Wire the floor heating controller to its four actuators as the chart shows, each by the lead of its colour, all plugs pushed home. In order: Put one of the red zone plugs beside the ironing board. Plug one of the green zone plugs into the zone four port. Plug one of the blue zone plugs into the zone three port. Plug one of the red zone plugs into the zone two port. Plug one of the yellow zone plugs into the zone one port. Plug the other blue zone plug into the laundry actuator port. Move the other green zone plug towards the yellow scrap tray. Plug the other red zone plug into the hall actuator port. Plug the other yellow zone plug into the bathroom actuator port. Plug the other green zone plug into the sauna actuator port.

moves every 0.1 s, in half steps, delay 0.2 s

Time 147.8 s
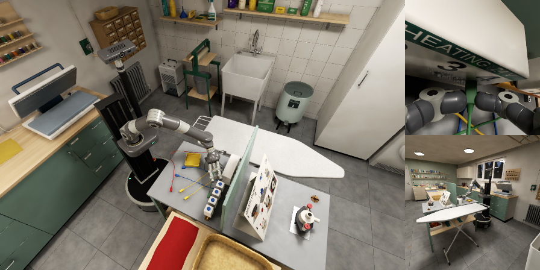C549 R514803416533559426468433433008t500481657i530595676m500512659r470595676e415699460

Re510492546
Re510496548
Re508498548
Re508500546
Re510500546
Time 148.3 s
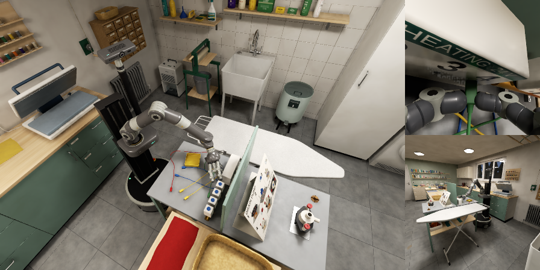C549 R514803416533559426468433433008t500481657i530595676m500512659r470595676e417696473

Re510502546
Re510506546
Re508508546
Re510508544
Re510510544
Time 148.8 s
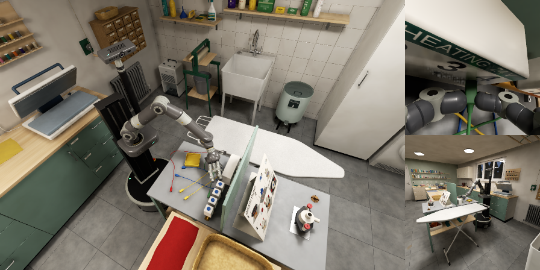C549 R514803416533559426468433433008t500481657i530595676m500512659r470595676e420696486

Re510512544
Re508516544
Re508516542
Re508518542
Re509518540
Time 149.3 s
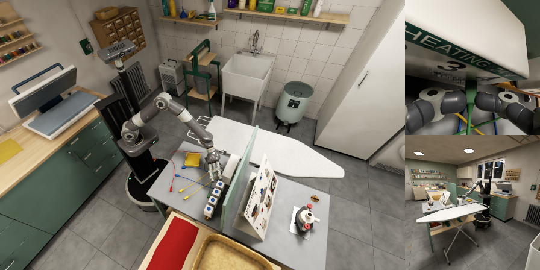C549 R514803416533559426468434432008t500481657i530595676m500512659r470595676e422699498

Re509520538
Re509520536
Re509520534
Re507522532
Re507522530
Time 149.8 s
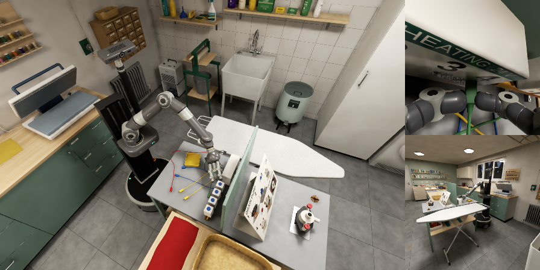C549 R514803416533559426468434432008t500481657i530595676m500512659r470595676e423703509

Re507522528
Re507522526
Rt500511494m500481489e505520522
Rt500505498m500491496
Rt500499500m500500501
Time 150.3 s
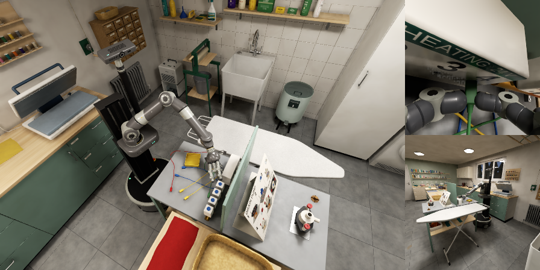C549 R514803416533559426468433433008t500481657i530595676m500512659r470595676e425709518

Rt500498500m500502500
R502502498t500497500m500503500
Rt500496500m500503500
Rt500489500i500512494m500512500r500512494
Rt500492501i500517491r500517491
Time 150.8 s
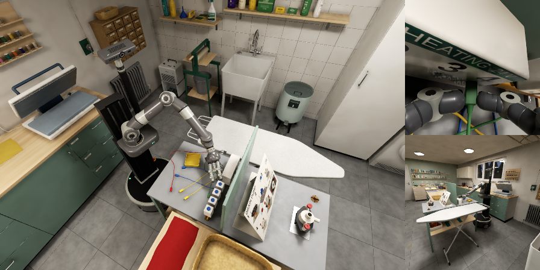C549 R514803416533559426468433433012t500479657i530595676m500514660r470595676e425710519

Rt500495501i500520487r500517490
Ri500515489r500516489
Ri500513490r500513490
Ri500509493r500510492
Rr500506495
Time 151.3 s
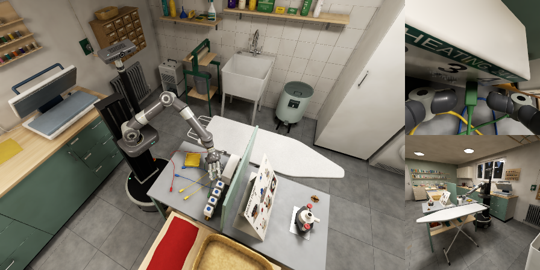C549 R514803416533559426468433433032t500471658i530615665m500526660r470614665e425710519

Ri500503498
Rt500501500
hold
hold
R496488510502502500500
R489474522502506500500
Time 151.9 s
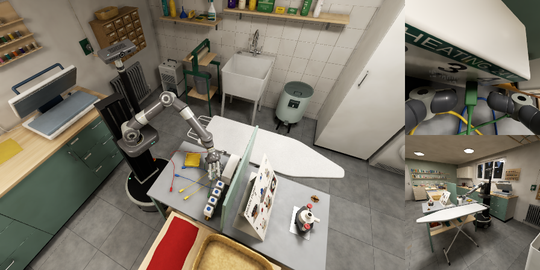C549 R514803416532559426468433433032t500471658i530625657m500527660r470624657e425710519

R481468529506518496500
R475468533512530492500
R469470533516540491500
R463474533516548491500
R459480532516552489500
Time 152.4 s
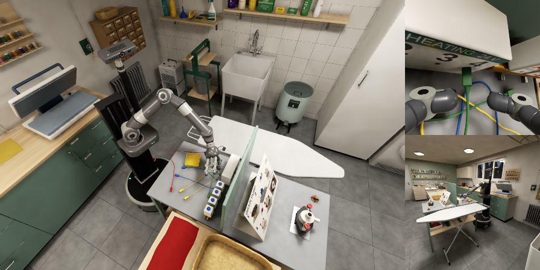C549 R510797422525562426458438434032t500471658i530625657m500527660r470624657e421704520

R455486530517554487500
R451488526515554487500
R447490524513556486500
R447494522511556484500
R447498522509556484500
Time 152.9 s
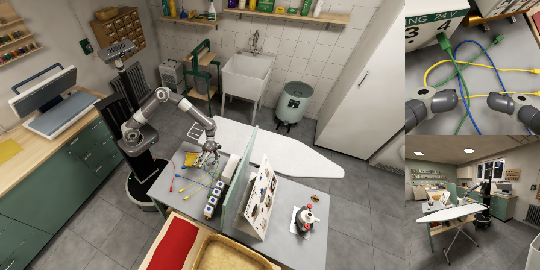C549 R497791431499572431423455455032t500471658i530625657m500527660r470624657e418702520

R443498522507556486500
R443500522505556486500
R443502520503556486500
R441504518500558488500
R441504516498558488500e504512512
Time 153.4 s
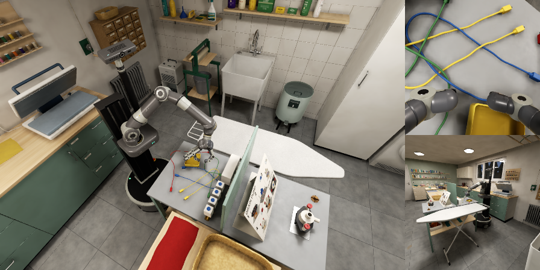C549 R482791437477579443404471499032t500471658i530625657m500527660r470624657e417701522

R441506516498556488500e505514514
R439510516498556490500
R442512512498554492500
R446518508498550494500e514522511
R452522504498546496500e519540523
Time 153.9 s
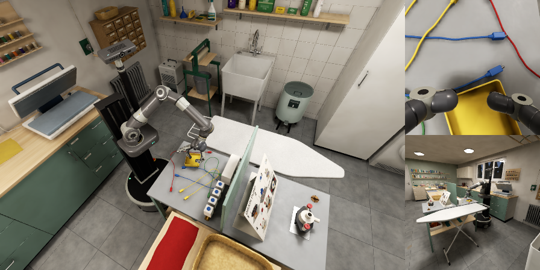C549 R465792443461582459414484549032t500471658i530625657m500527660r470624657e417703526

R462524501498534498500e521546523
R472524493498522498500e519544519
R484518493500512500500e514530511
Re506512502
R500500500500500500500
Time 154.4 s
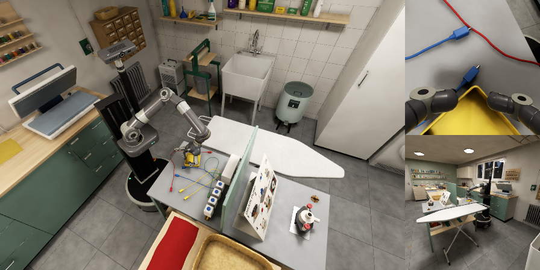C549 R453799444452584474438489578032t500471658i530625657m500527660r470624657e421712531

hold
R498500500
R488512492e504512508
R475526483500498500500e509530516
R473534481500496500500e509530514
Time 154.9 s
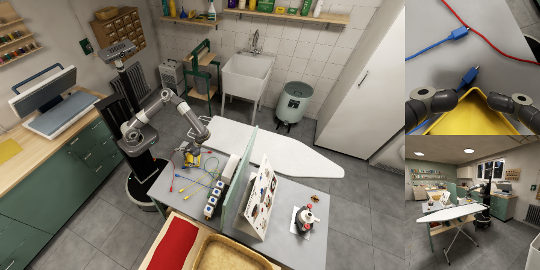C549 R452800443452584474439489578032t500471658i530625657m500527660r470624657e422714531

R479536485e508522508
R484534489500498500500
R488532492500498500500
R492526494
R496522498
